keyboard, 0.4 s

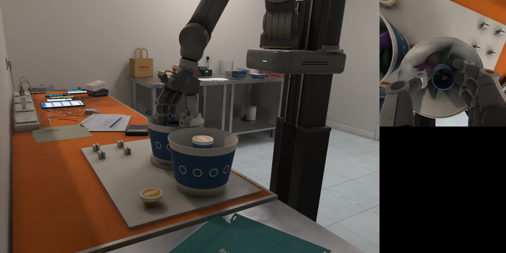R -43 254 952, -22 97 -6, -68 -11 73, 52, tips 0 -37 176, 30 31 177, 0 39 178, -30 33 178. Base. Camera 398, 1 27 96, 100 -3 0

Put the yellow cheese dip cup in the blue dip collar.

> a1 r36 s4 e1 z13 thumb 0 -8 0 index 0 11 1 middle 0 6 0 ring 0 9 0
